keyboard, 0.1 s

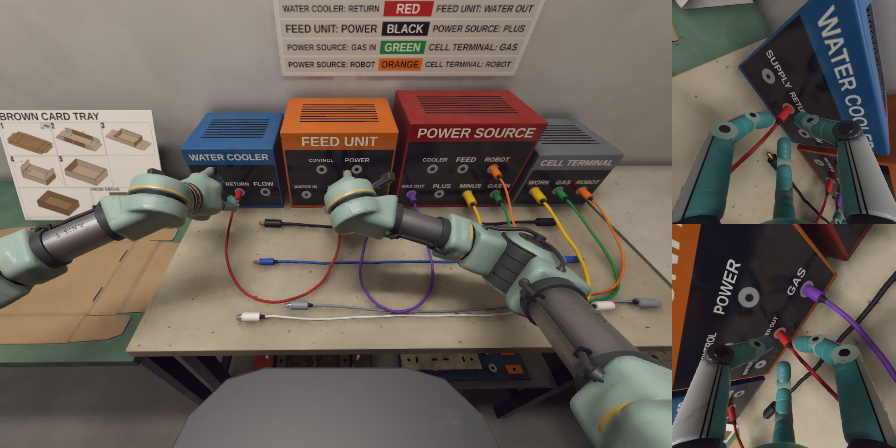R 25 428 521, -1 58 82, 0 82 -58, 30, tips 0 -23 147, 20 12 146, -20 11 147. L -272 417 517, -1 58 81, 0 -81 58, 30, tips 0 22 147, 20 -12 147, -20 -12 147. Base. Head 0 45. Camera 528, 0 71 71, 100 0 0

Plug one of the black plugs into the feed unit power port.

R> d3 r9 s5 e1 z4 thumb 0 -2 0 index 3 1 0 middle -3 1 0 L> d2 r6 s2 q1 z3 thumb 0 3 0 index 2 -1 0 middle -2 -1 0
